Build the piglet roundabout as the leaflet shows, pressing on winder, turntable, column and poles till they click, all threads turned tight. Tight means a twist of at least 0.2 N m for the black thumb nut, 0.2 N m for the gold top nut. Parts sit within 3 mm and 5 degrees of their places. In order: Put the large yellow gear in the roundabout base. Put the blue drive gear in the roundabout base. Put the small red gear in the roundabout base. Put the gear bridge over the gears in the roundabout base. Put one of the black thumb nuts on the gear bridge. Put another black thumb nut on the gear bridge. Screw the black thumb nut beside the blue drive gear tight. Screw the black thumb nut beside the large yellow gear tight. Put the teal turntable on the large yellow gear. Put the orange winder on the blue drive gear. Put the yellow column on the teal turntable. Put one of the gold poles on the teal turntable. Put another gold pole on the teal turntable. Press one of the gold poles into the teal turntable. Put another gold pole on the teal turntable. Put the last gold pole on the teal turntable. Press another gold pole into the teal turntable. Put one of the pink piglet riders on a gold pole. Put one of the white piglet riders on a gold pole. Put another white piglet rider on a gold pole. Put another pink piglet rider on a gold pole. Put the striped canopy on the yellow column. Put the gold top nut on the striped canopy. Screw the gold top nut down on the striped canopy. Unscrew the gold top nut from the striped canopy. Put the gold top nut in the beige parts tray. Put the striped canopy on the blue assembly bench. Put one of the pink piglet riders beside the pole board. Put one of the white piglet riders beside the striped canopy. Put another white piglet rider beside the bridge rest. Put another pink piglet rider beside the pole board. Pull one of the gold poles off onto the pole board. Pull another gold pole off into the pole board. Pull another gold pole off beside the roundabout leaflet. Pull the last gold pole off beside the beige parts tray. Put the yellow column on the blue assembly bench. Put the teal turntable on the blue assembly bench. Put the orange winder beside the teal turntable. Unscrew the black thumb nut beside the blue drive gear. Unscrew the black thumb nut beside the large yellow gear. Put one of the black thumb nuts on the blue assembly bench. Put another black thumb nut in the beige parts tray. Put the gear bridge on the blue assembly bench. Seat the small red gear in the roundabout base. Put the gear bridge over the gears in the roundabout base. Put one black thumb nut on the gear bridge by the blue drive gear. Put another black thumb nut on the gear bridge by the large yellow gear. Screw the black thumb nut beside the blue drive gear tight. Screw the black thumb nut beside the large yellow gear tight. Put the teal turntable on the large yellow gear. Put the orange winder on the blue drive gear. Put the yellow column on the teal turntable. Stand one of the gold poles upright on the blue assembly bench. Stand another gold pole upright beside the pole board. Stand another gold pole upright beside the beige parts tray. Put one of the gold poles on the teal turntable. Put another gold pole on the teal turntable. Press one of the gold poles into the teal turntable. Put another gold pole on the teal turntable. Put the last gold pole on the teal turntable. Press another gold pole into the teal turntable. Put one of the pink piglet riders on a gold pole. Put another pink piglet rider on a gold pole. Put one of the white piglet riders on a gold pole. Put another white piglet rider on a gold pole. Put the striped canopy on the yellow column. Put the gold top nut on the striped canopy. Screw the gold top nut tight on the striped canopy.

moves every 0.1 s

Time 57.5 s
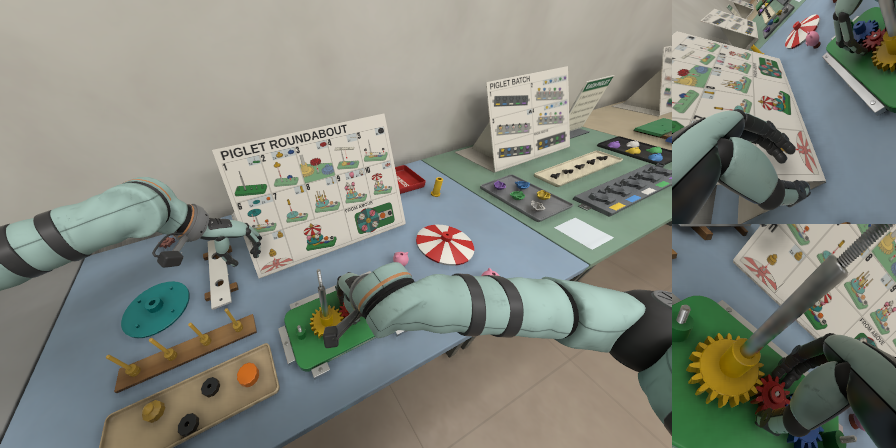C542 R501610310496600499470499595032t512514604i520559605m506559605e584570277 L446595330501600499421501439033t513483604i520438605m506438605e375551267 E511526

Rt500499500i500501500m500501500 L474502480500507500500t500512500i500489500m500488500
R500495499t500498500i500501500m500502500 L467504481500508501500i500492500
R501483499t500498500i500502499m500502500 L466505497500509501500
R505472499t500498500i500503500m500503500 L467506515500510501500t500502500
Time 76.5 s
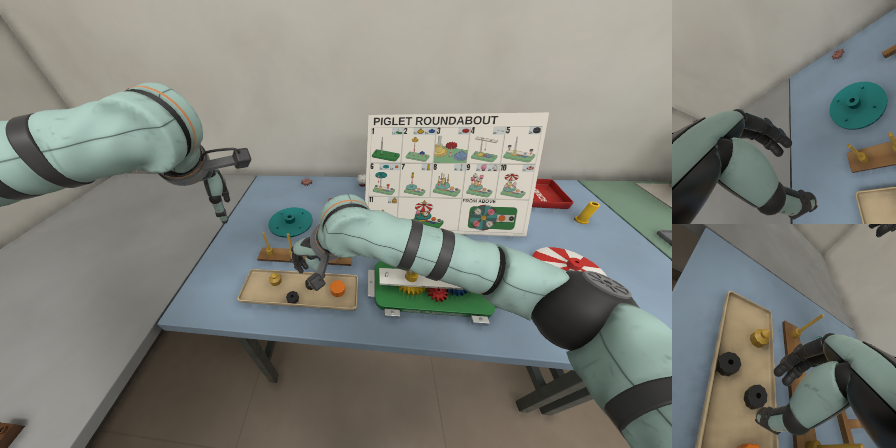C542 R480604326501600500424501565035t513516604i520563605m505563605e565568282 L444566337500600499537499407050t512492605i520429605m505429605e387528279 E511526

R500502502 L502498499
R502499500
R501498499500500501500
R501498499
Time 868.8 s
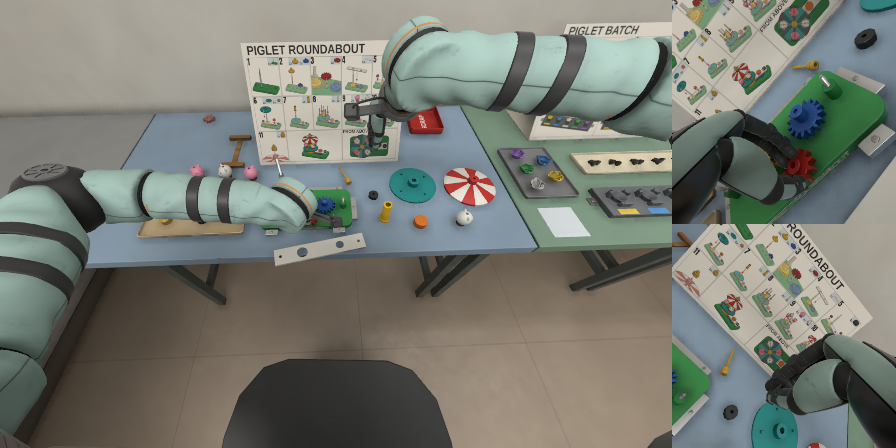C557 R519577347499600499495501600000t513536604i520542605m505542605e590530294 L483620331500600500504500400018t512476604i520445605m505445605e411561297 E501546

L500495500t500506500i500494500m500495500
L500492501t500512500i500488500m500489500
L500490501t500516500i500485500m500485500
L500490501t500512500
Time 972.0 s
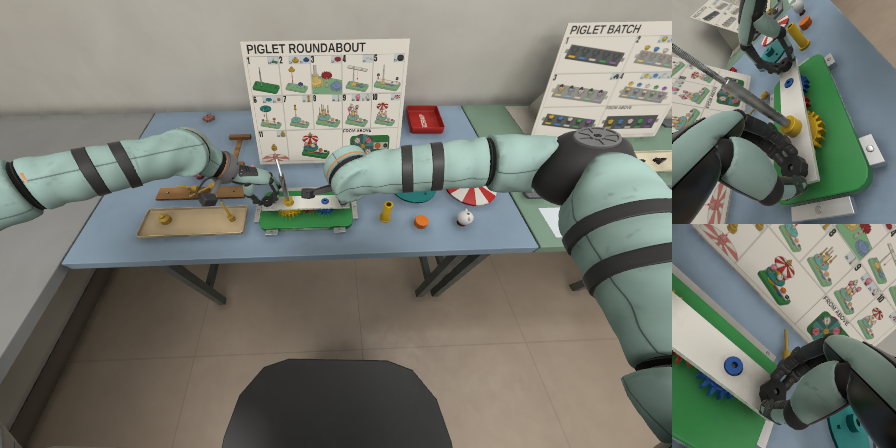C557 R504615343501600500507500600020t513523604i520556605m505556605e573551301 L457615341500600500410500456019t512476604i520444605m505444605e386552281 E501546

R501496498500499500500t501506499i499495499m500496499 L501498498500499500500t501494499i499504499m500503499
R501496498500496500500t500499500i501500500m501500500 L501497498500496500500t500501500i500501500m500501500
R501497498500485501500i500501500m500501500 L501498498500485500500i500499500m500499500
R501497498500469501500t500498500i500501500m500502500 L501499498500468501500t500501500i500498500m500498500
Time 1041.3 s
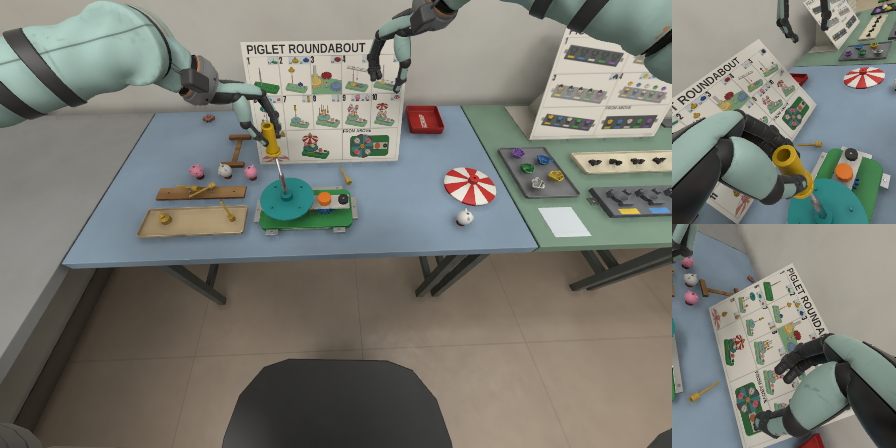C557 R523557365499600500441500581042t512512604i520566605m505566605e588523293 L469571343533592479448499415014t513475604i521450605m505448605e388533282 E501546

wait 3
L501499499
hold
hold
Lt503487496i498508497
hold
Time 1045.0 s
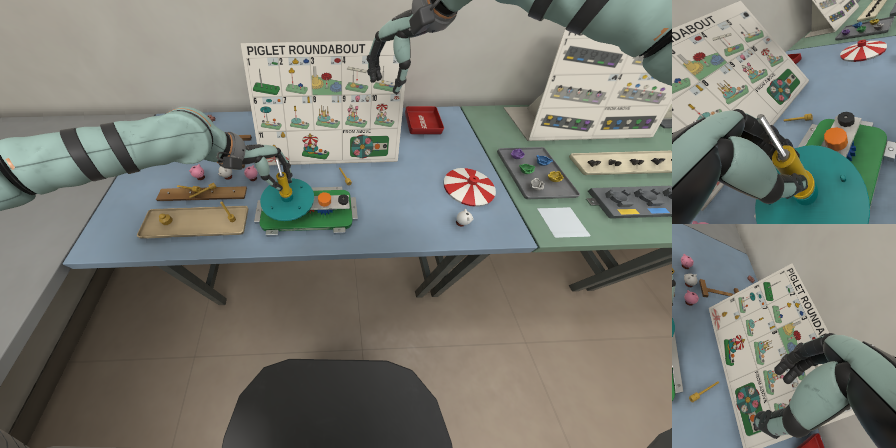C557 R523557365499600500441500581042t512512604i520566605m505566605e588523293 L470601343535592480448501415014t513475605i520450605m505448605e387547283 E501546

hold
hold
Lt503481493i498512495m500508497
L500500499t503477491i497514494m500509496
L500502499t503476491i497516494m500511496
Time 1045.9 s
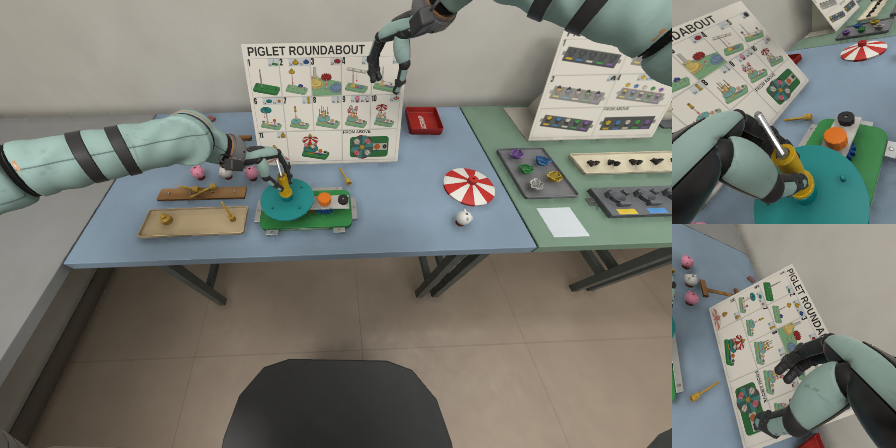C557 R523557365499600500441500581042t512512604i520566605m505566605e588523294 L470602343535592481448502415013t514475605i520451605m506449605e388548284 E501546

hold
L500503498t501475490i498512495m499510495
L500500498
L500497499
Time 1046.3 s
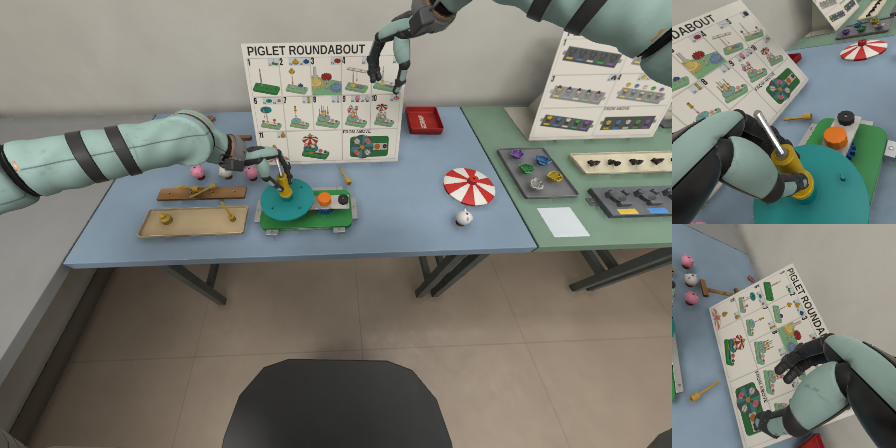C557 R523557365499600500441500581042t512512604i520566605m505566605e588523294 L470602343535592481448502415012t514475605i520451605m506449605e388548284 E501546

L500495498500500500500
L500494498
L500494499500499500500
hold
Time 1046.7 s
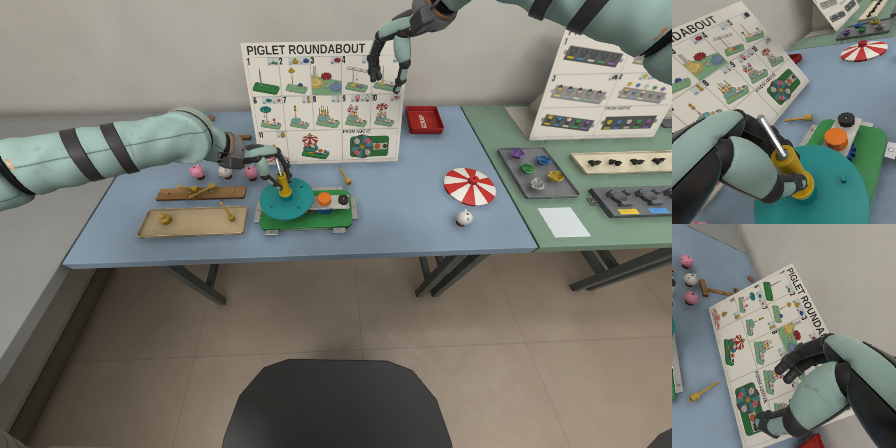C557 R523557365499600500441500581042t512512604i520566605m505566605e588523293 L470600343535592481449501414013t513475605i520451605m506448605e387547283 E501546

L500498498500499500500
L500500499
L500501499
L500501499
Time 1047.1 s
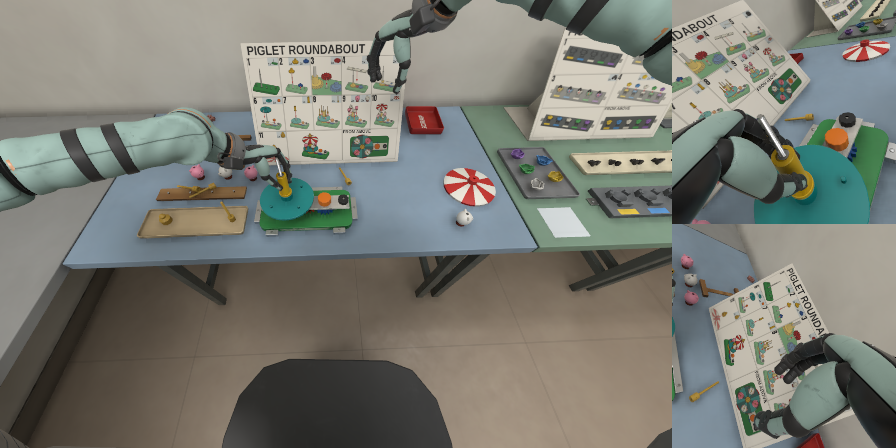C557 R523557365499600500441500581042t512512604i520566605m505566605e588523293 L470601343535592481449501414013t513475605i520451605m506448605e387547283 E501546

Lt504476490i498513495m499511495
L500499499
hold
hold
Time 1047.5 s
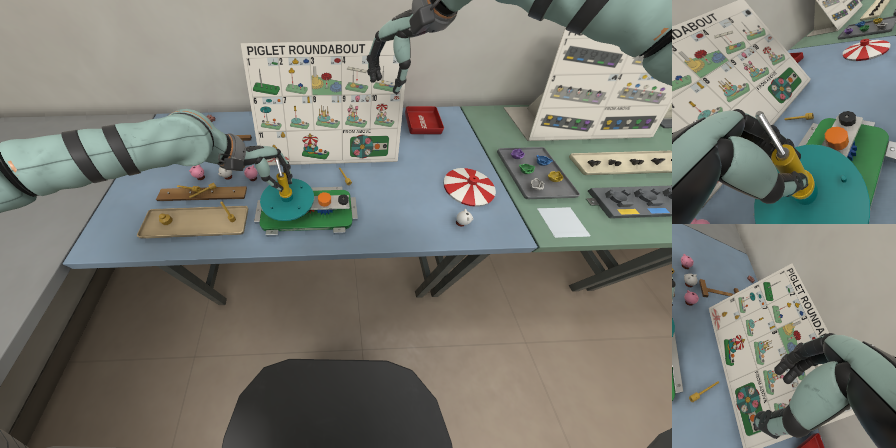C557 R523557365499600500441500581042t512512604i520566605m505566605e588523293 L470601343535592481449501414012t514475604i521451605m505448605e387547283 E501546

Lt502481493i497510496m499509496
Lt501494498i499503499m500503499
Lt500501500i500499500m500499500
Lt500501500i500499500
Lt500501500i500498500m500498500
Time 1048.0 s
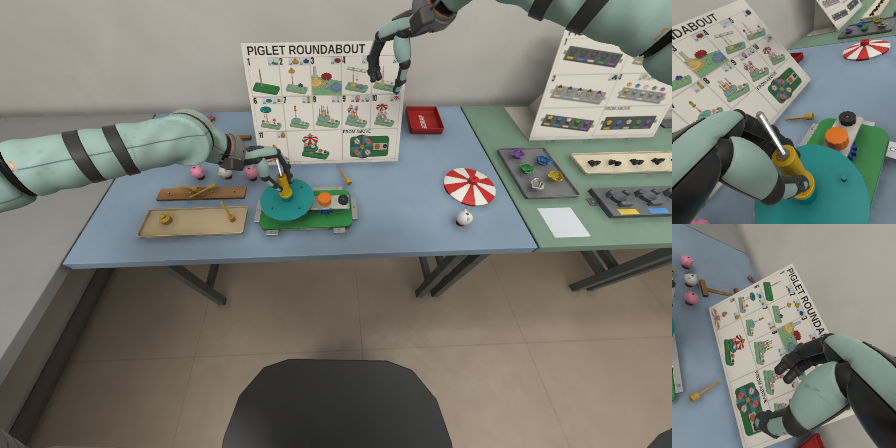C557 R523557365499600500441500581042t512512604i520566605m505566605e588523293 L470601343535592481449501414017t514477605i521449606m505447605e387547283 E501546

Lt500501500i500498500m500497500
Lt500505500i500493500m500494500
Lt499507500i500490500m500492500
Lt499505500i499492500
hold
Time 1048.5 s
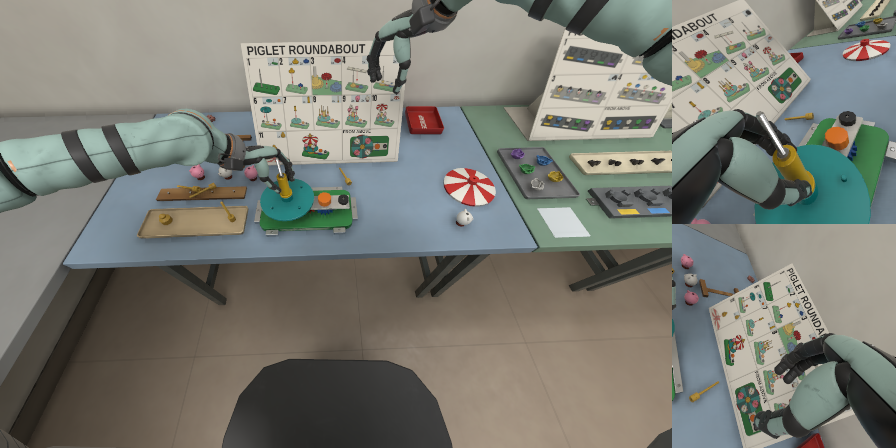C557 R523557365499600500441500581042t512512604i520566605m505566605e588523293 L470601343535592481449501414030t513483605i521440606m505439605e387547283 E501546

L501498498
hold
hold
L500498499
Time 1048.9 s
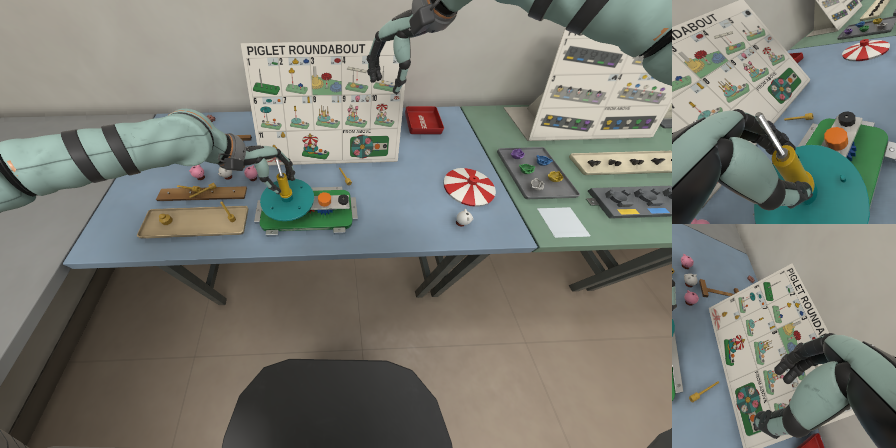C557 R523557365499600500441500581042t512512604i520566605m505566605e588523293 L470601343535592481449501414032t513483605i520439606m505438605e387547283 E501546

L499496499
L496487501
L493477503
L491473504
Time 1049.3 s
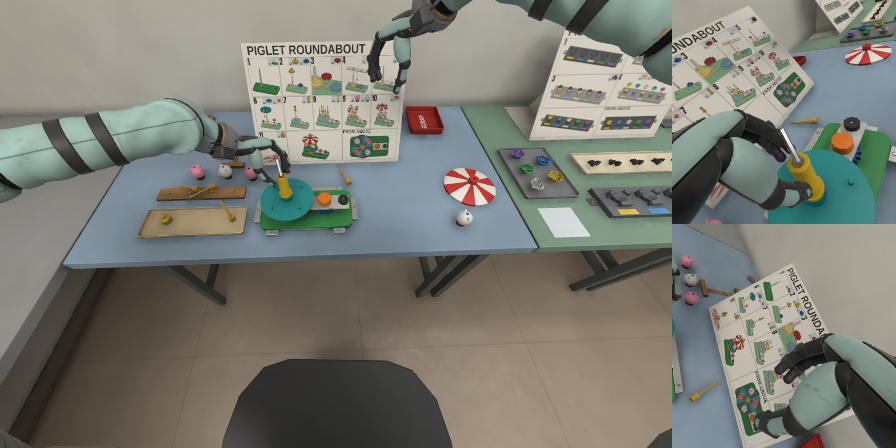C557 R523557365499600500441500581042t512512604i520566605m505566605e588523293 L467595344535592481449501414032t513483605i520439606m505438605e386545282 E501546

L492474503
L495484502
hold
L500498499
hold
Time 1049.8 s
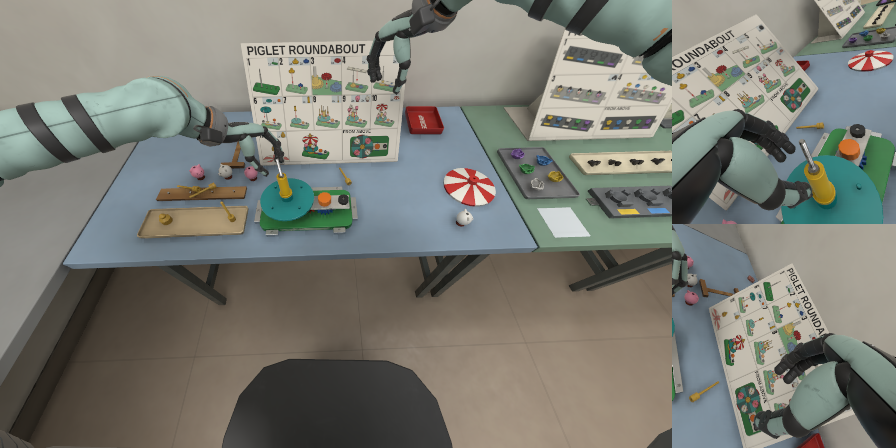C557 R523557365499600500441500581042t512512604i520566605m505566605e588523293 L465589345535592481449501414032t513483605i520439606m505438605e386542281 E501546

hold
Lt499503501i499496501m500504499
Lt499511501i497487501m499516489
Lt500520500i496478500m499522475
Lt500523498i494477497m500520463
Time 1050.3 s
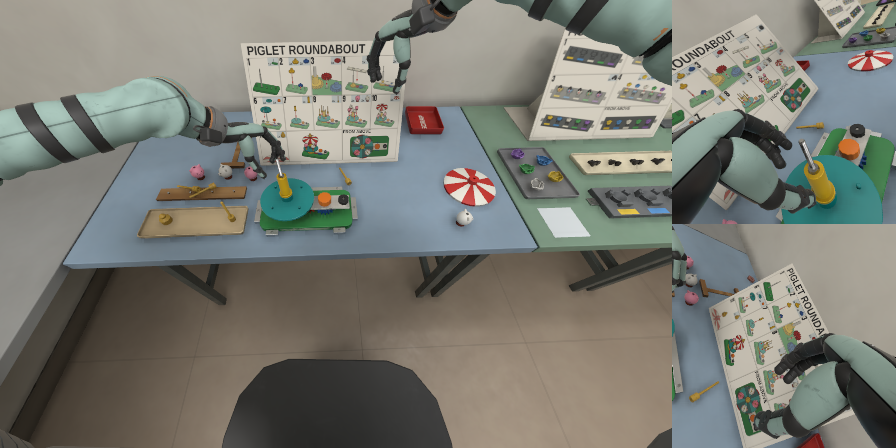C557 R523557365499600500441500581042t512512604i520566605m505566605e588523294 L465589345535592481449501414041t512493606i518426607m504453594e386542281 E501546

Lt500518498m501511472
Lt500510498m501502485
Lm500501494
Lm500500496
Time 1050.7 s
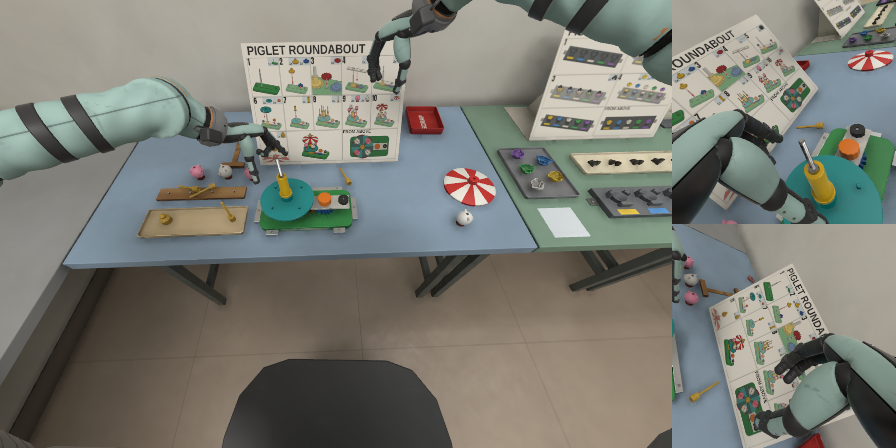C557 R523557365499600500441500581042t512512604i520566605m505566605e588523293 L465589345535592481449501414059t512510603i513414605m505463565e386542281 E501546

hold
Rt500498501i499504501m500496498
Rt500491501i497511501m499483489
Rt500483500i495518500m499472473
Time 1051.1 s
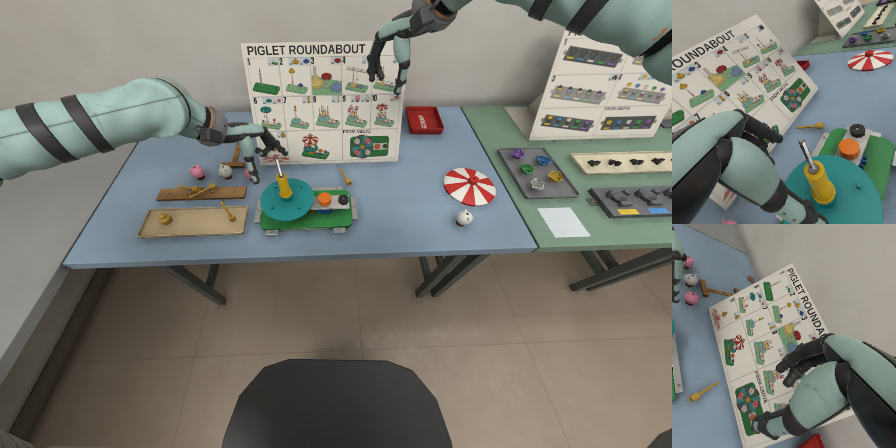C557 R523557365499600500441500581045t512507605i518573606m504555599e588523293 L465589345535592481449501414059t512511603i513414605m505463563e386542281 E501546

Rt501481498i495518498m500476465
Rt500485498i495512498m501487472
Ri497506498m501497483
Rm501499492
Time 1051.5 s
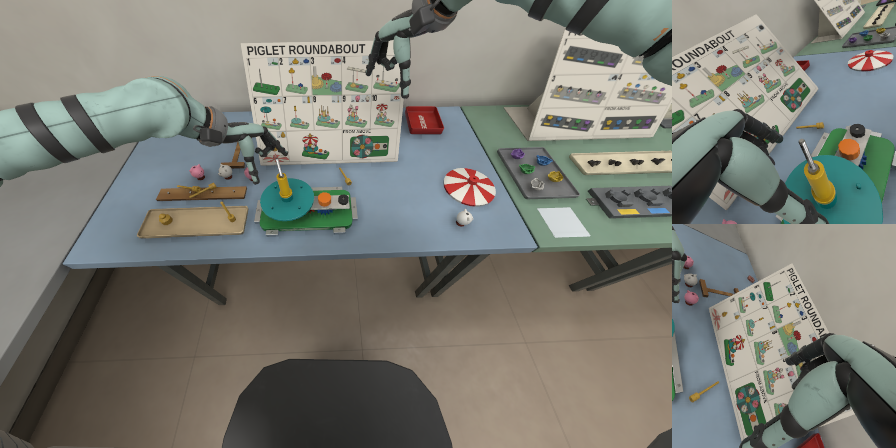C557 R523557365499600500441500581060t512490603i513588604m505537565e588523293 L465589345535592481449501414059t512511603i513414605m505463563e386542281 E501546

Rt500499500m500500496
hold
hold
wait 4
L501484499
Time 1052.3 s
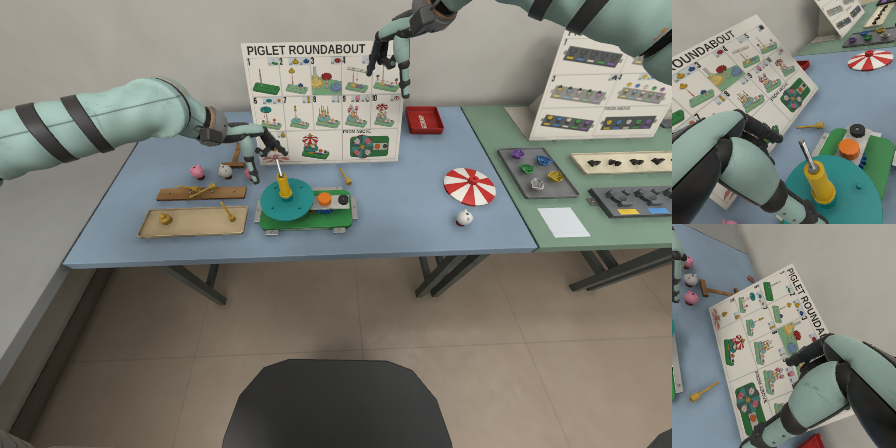C557 R523557365499600500441500581060t512490603i513587604m505537563e588523293 L465589345535592481449501414059t512511603i513414605m505463563e386542281 E501546

L501469499
L501464499
L501467499499500501500e504484502
L500479499
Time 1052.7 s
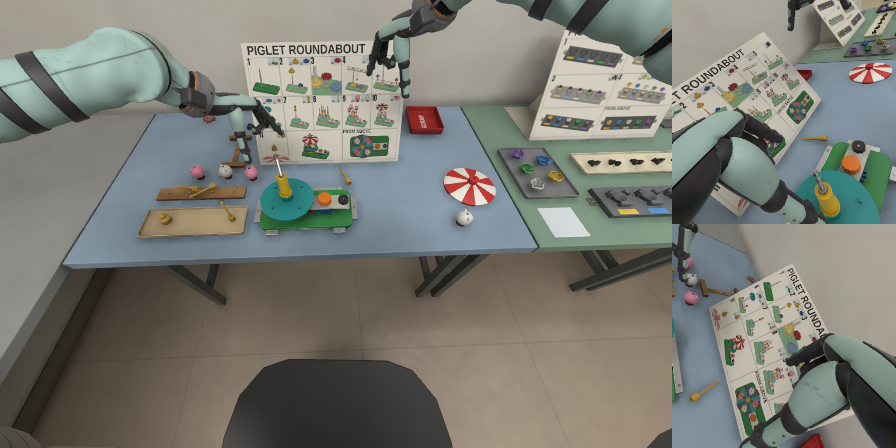C557 R523557365499600500441500581060t512490603i513587604m505537563e588523294 L465575345534592480449500414059t512511603i513414605m505463563e386536281 E501546

hold
L501498499
hold
hold
hold
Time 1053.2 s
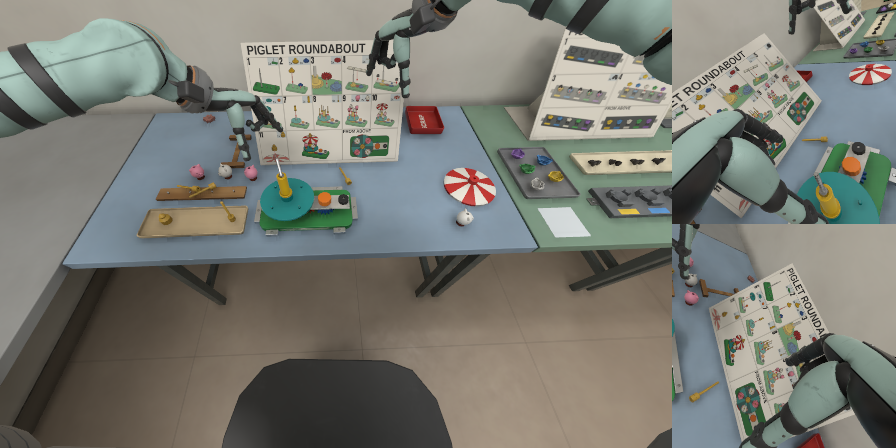C557 R523557365499600500441500581060t512490603i513587604m505537563e588523293 L465574345534592480449500414059t512511603i513414605m505463563e386535281 E501546

R501500499 L500500499
R501508500e499519507 L500507499e500518504
R500517500499500500500e501535511 L501517500499500500500e499534507
R500525501e502542512 L501525501e498540508
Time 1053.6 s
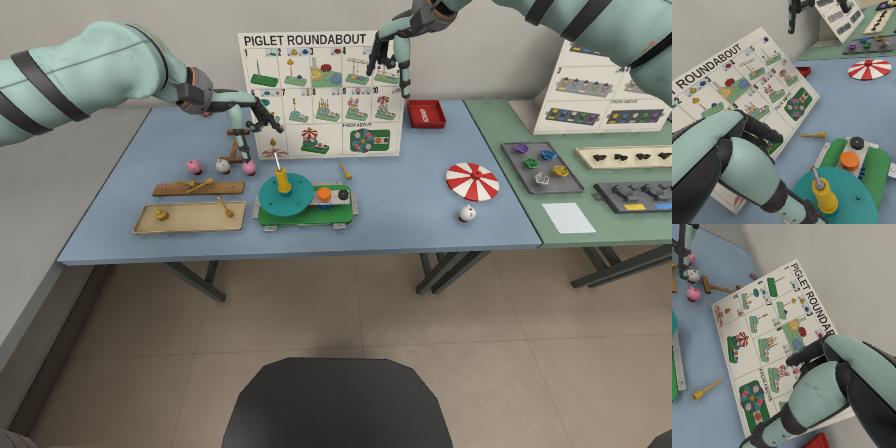C558 R523558363499600499441501581060t512490603i513587604m505537563e588526294 L465576343534592479449499414059t512511603i513414605m505463563e386537280 E501546

R501523501e503537511 L500522501e497536507
R501519499e504534510 L500519499e497534506
R500514496e503532510 L501515497e497532506
R500506495501500500500e502526509 L501506496501500500500e498527507
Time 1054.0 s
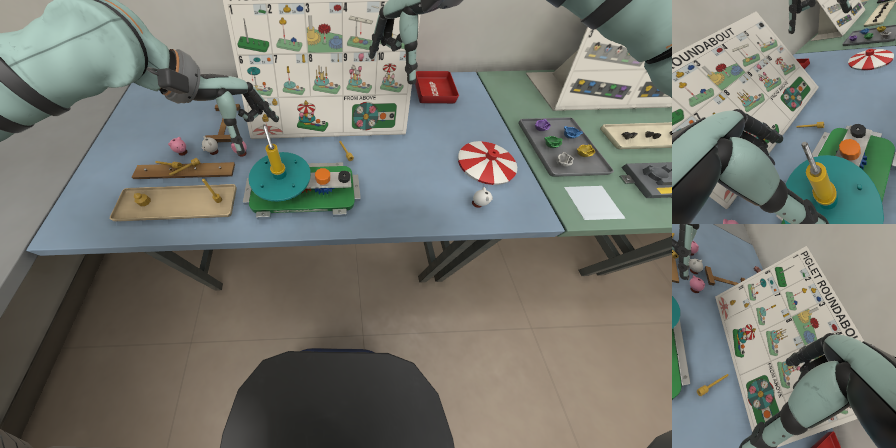C562 R523555356499600499441500581060t512490603i513587604m505537563e591529290 L465572336534592480450500414059t512511603i513414605m505463563e384540275 E501546

R501498496e500514506 L500498497e499515504
L500496498
hold
hold
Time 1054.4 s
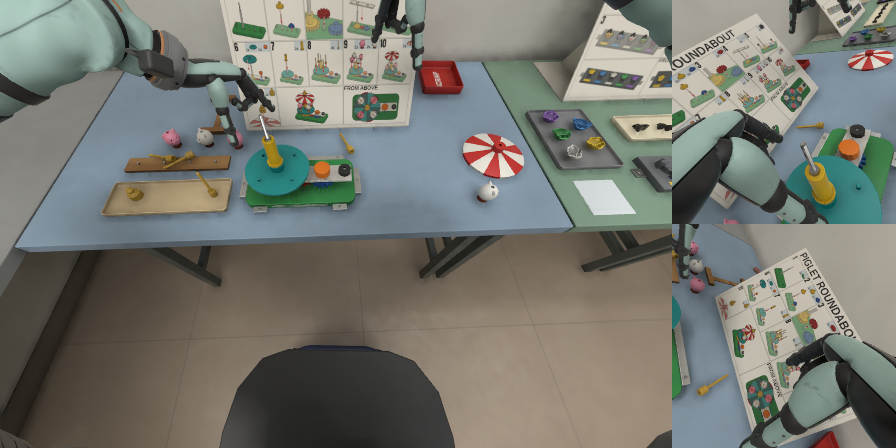C562 R523551354499600500441500581060t512490603i513587604m505537563e591529290 L465569334534592480450500414059t512511603i513414605m505463563e383540274 E501546

R500500499
hold
hold
R501499499
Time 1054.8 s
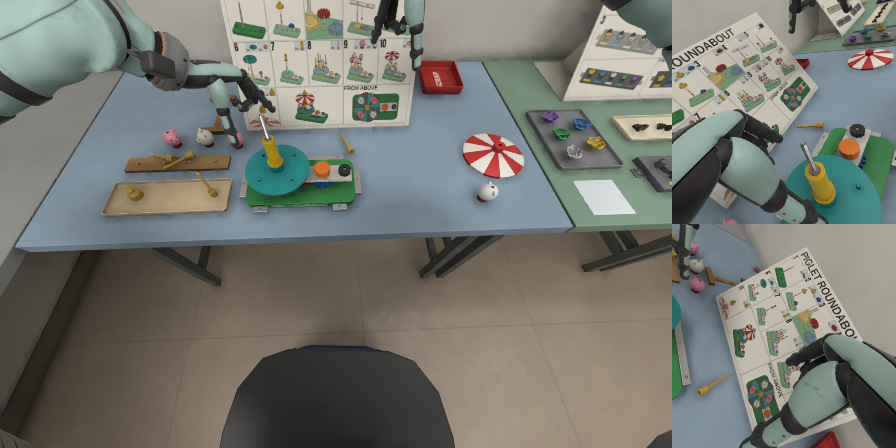C562 R523551354499600500441500581060t512490603i513587604m505537563e591529290 L465569334534592480449500414059t512511603i513414605m505463563e383540274 E501546

hold
hold
hold
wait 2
R498507498504493499500t500503501i500497501
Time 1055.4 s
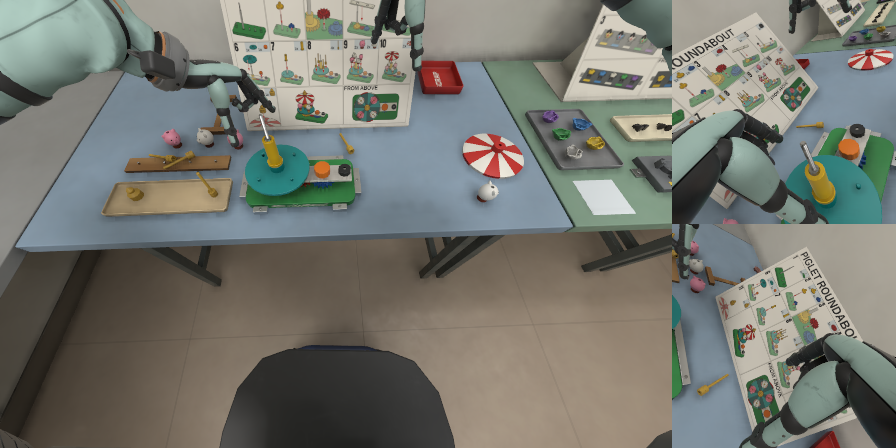C562 R523551354499600500441500581060t512490603i513587604m505537563e591529290 L465569334534592480450500414059t512511603i513414605m505463563e383540274 E501546

R495515498507486498500t500508501i500492501
R494518498508484498500t500512501i500488501
R494518498508484498500t500512501i500490500
R495518498508484498500t500511500
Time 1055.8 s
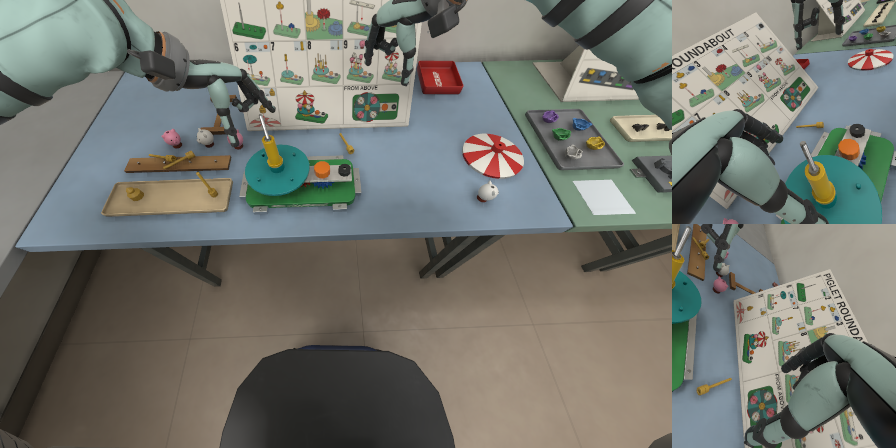C562 R520559354502599511424494565042t513501605i513575606m505537563e593537290 L465569334534592480450500414059t512511603i513414605m505463563e383540274 E501546

R495518498508485498500t500511500i500494499
R494519497508484498500t500510500i500491500
R494518498508484498500t500510500i500489500
R495518498508484498500t500509500i500489500
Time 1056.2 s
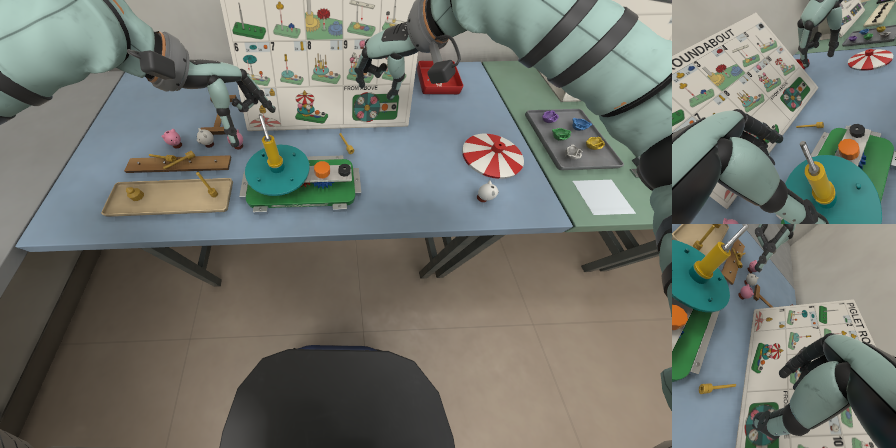C562 R517568354501597524411490544026t513513605i513566606m505537563e593545290 L465569334534592480450500414059t512511603i513414605m505463563e383540274 E501546

R495518498508484498500t500509500i500488500
R495519498508485498500t500509500i500493500
R495519498508485498500t500504500i500494500
R495518498508484498500t500503499
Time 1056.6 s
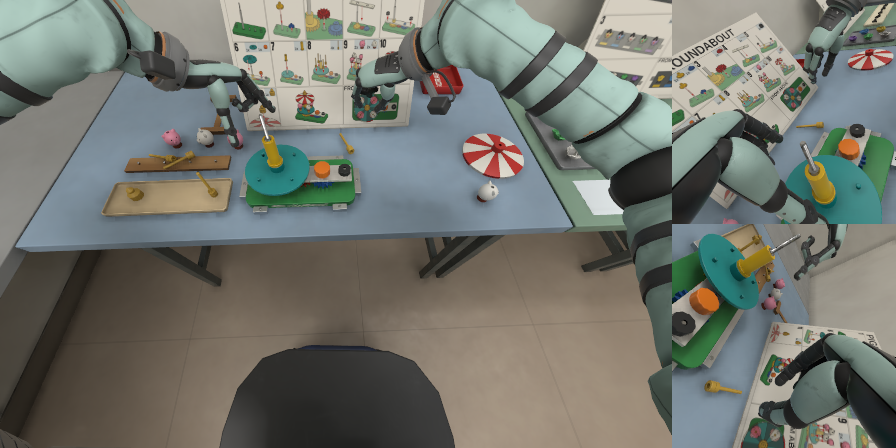C562 R515577355497593535403489520011t513522605i513556606m505536563e593554290 L465569334534592480450500414059t512511603i513414605m505463563e383540274 E501546

R495519498508484497500t501506498i501492498m500500499
R495519498508484497500t500502500i500499500m500500499
R495518498508484498500t500501500m501500500
R495518498508485498500m500500501
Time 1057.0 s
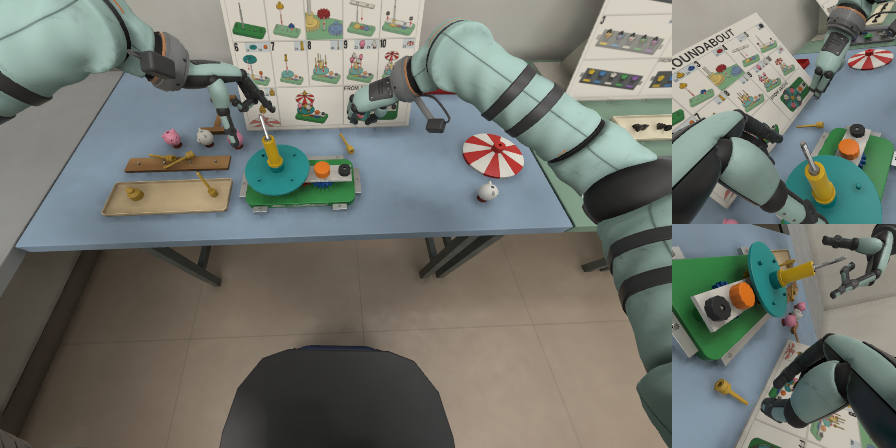C562 R512586354490589545401492494007t513525604i513552606m505537562e591561289 L465569334534592480450500414059t512511603i513414605m505463563e383540274 E501546

R495519499508485498500
R495518499508484498500
R495518499507485498500
R495518501506488498500
